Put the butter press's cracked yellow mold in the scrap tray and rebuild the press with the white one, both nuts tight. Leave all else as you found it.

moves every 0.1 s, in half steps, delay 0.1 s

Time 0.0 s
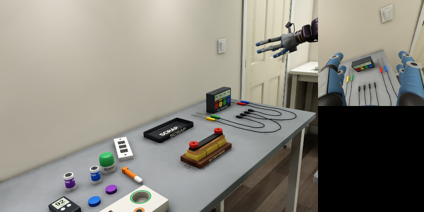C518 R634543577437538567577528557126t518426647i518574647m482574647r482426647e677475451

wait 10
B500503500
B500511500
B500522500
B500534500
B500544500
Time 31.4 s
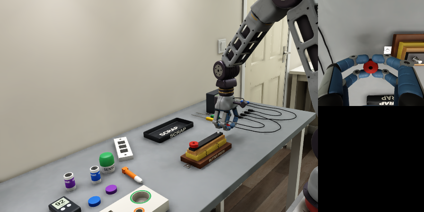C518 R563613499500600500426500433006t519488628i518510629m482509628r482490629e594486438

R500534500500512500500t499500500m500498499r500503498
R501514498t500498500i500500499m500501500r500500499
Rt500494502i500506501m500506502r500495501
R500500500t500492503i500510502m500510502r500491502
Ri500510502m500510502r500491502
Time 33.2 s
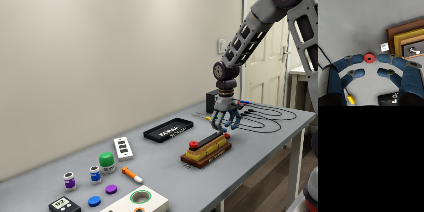C518 R562609498500600500411500455028t518478631i518522631m482522631r482478631e595484435

R453440450501586498500
R445460442498586499500
R441480436498584499500
R441492436500584500500
R440498434500584500500
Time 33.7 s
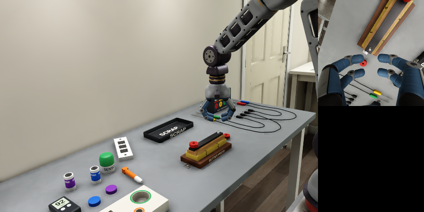C518 R550595484500600500404500528028t518478631i518522631m482522631r482478631e596480422

R440500434499584502500
R439500436499582502500
R439500436499580502500
R440500434500576500500
R441500436500566500500
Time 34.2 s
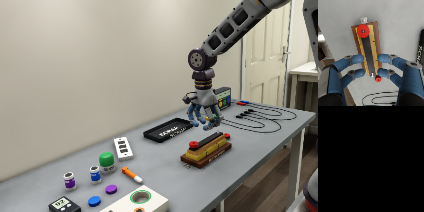C518 R534594467500600500449500586028t518478631i518522631m482522631r482478631e593479416

R453500450499544502500
R467500464499522502500
R484500481
hold
R500500500
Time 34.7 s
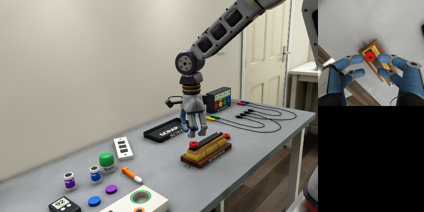C518 R523594455500600501481500598028t518478631i518522631m482522631r482478631e589479413

hold
R500504500500502500500t500501500i500499500m500499500r500501500
R500518500
R500534500
R502544501
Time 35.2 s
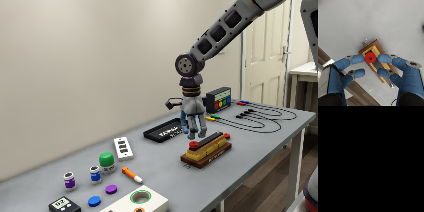C518 R523597455500600500482500598027t518479631i518521631m482521631r482478631e589480413

R503544499
R501538498
R500530500
R500516500
hold
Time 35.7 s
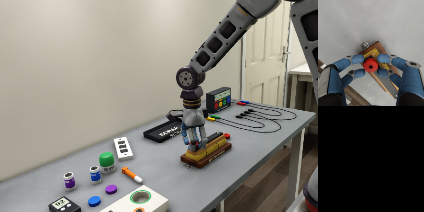C518 R524607455500600500482500598026t518479631i518521631m482521631r482479631e584482417

R500500500
Rt500501500i500498500m500498500r500502500
Rt500505500i500495500m500495500r500505500
Rt500508500i500495500m500495500r500505500
Rt500504500i500495500m500495500r500505500
Rt500503500i500495500m500495500r500505500
Rt500497500i500495500m500495500r500505500
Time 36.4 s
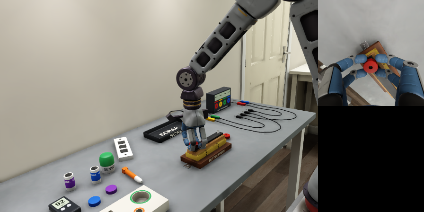C518 R523607455500600500482500598015t518485631i518516631m482516631r482483631e583482417

Rt500500498i500497498m500497498r500503498
Rt500507495i500488493m500488493r500512493
Rt500512492i500483488m500483488r500517488
Rt500511493i500483488m500482488r500518488
Rt500508495i500486491m500488492r500514491
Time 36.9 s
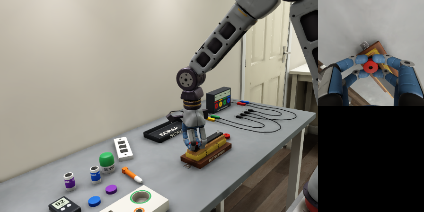C518 R524607455500600500482500598007t518487628i518510629m482509628r482490629e583482417

Rt500506497i500488493m500490494r500511493
Rt500505497i500490494m500492495r500509494
Rt500504498i500491495m500494496r500508495
Rt500503498i500493496m500495496r500507496
R500496500500474500500t500503499i500494497m500496497r500506497
R500498500500430500500t500502499r500505497
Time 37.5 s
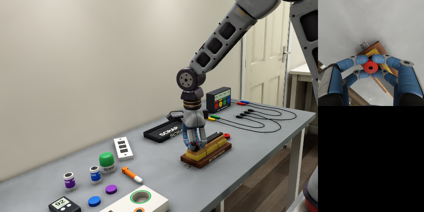C518 R524607455500600500482500598007t518488628i518510628m482508628r482490628e583482417

R500498500500398500500i500494497m500496498
R500498500498388499500t500503498i500494496m500496497
R500498500498386499500t500504498i500493496m500494497r500507496
R500498500500386500500t500505497i500491494m500493495r500509495
R500498500500386500500t500506497i500490494m500492495r500509494
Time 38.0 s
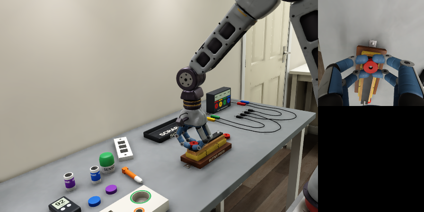C518 R523607455500600500414500552008t518487629i518510629m482509628r482490629e583482417

R500498500500386500500
R500498500500386500500t500505497
R500498500500386500500
R500498500500386500500
R500498500500386500500
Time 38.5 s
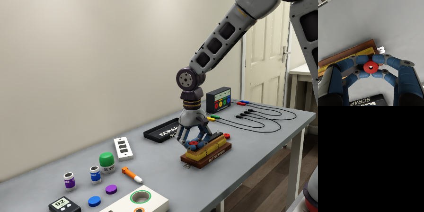C518 R523607455500600500412500453007t518488628i518510629m482508628r482490628e583482417

R500498500500386500500
R500498500500386500500
R500498500500386500500
R500498500500386500500t500504498m500493496r500508496
R501498503500386500500t500502499i500495497m500496498r500504498
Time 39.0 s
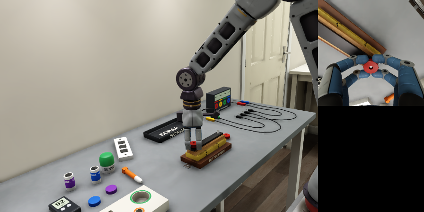C518 R523607455500600500496500400007t518488628i518510629m482508628r482490628e583482417

R501498503500386500500t500500499i500499500m500499500r500501500
R499498502500410500500t500499500i500501500m500501500r500499500
R500498500500454500500
Rt500499500i500500499r500499499
Ri500500499m500501499r500499499
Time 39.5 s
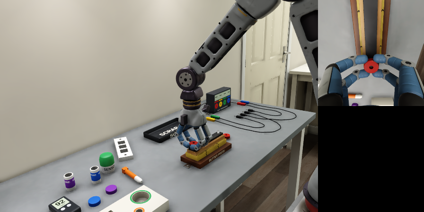C518 R523607455500600501570500429011t518486628i518513630m482510628r482489629e583482417

Rt500495500i500503499m500504499r500496499
Ri500503499m500505499r500496499
Ri500503500r500496500
R502500501498516499500t500500499i500502500m500503500r500499501
R500500500500560500500t500501500i500501500
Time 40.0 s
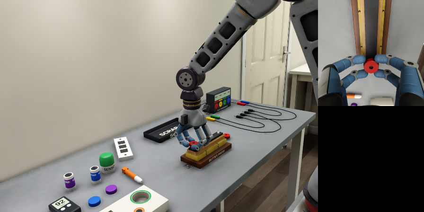C518 R523607455500600501570500429018t518482629i518516628m482514628r482485628e583482417

R500500500500596500500i500499500r500501500
R500500500500612500500i500499500m500499500
R500500500500614500500t500500501i500501501m500501502r500499501
R500500500500614500500r500498501
R500500500500614500500
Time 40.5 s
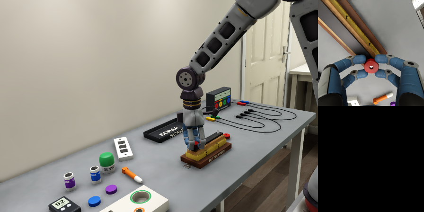C518 R523607455500600500498500400018t518482629i518516629m482516628r482485628e583482417

R500500500500614500500t500499501i500501501m500502501r500498501
R500500500500614500500i500501501
R500500500500614500500r500499501
R500500500500614500500r500499501
R500500500500614500500
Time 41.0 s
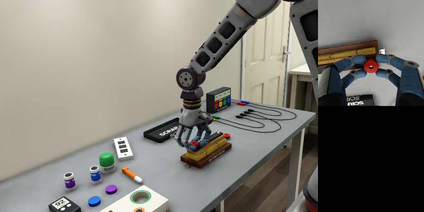C518 R523607455500600500413500451020t518482630i518518630m482518630r482482630e583482417

R500500500500614500500
R500500500501614498500
R500500500501614498500
R500500500500614500500
R500500500502614501500
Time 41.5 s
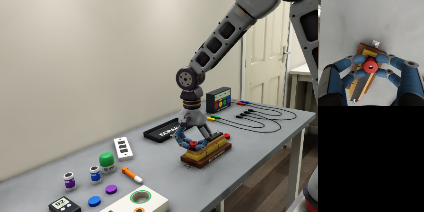C518 R523607455500600500413500550021t518481630i518518630m482518630r482482631e583482417

R500500500500614500500
R500500500500614500500
R500500500500614500500
R500500500500614500500
R500500500500614500500
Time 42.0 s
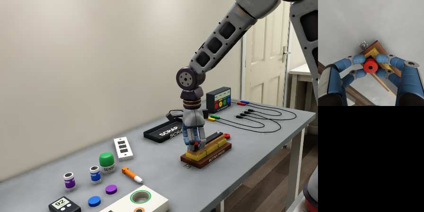C518 R523607455500600500499500600021t518481630i518518630m482518630r482482631e583482417

R500500500500614500500
R500500500501614498500
R500500500501614498500t500503500i500498500m500498500r500503500
R500500500502614501500t500505500i500495500m500496500r500505500
R501500498502614501500
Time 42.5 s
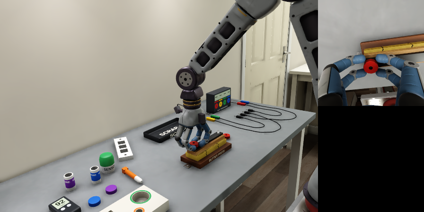C518 R523607455500600500586500551020t518482630i518518630m482518630r482482631e583482417

R501500498500614500500t500504500i500495500m500496500r500505500
R500500500500592500500m500496500r500501500
R500500500500540500500t500504497i500491495m500492496r500509495
R500500500500482500500t500511492i500482488m500482488r500518487
R500500500500430500500t500509493i500484489m500485490r500517489
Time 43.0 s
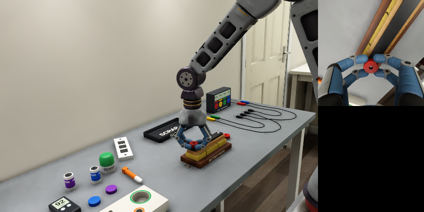C518 R524607455500600500596500473009t518487630i518512630m482513630r482487630e583482417

R500498500500400500500t500506496i500489493m500489494r500513493
R499496502500390500500t500506497i500490495m500490495r500512495
R500496500500388500500t500506498i500490496
R500498500500388500500i500491496m500491496r500511495
R500498500500388500500t500504498i500493496m500493496r500508496
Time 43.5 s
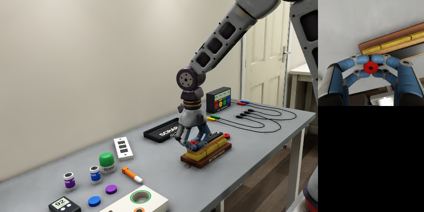C518 R524607455500600500585500553004t518489629i518509629m482510629r482491629e583482417

R500498500500388500500t500502499i500495498m500496498r500505498
R500498500500388500500t500501500i500497499m500497499r500503499
R500498500498388499500t501500500i500498500m500499500r500502500
R500500500498386499500t500499500i500499500m500499500r500502500
R500500500500386500500i500499500m500500499r500501500
